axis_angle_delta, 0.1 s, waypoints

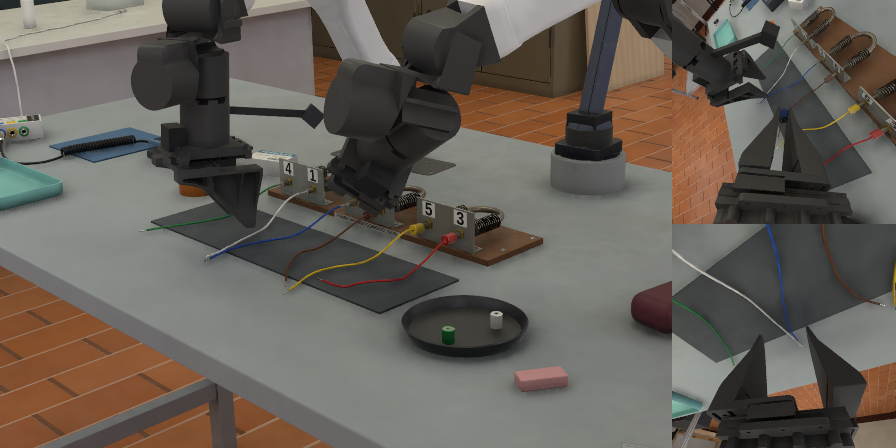R 456 -202 866, 7 -2 -100, 36 93 0, 56. L 425 -45 960, -17 -82 -55, -61 53 -59, 11. Camera 1302 758 1293, -68 -65 -33, -68 73 -4

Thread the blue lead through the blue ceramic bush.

right position: -0.2 0.1 -0.7; rotation: 0.07 -0.01 -1.00 0.5; gripper: 1.7
left position: 0.0 0.0 -0.1; rotation: 0.79 0.36 -0.49 0.6; gripper: 0.7
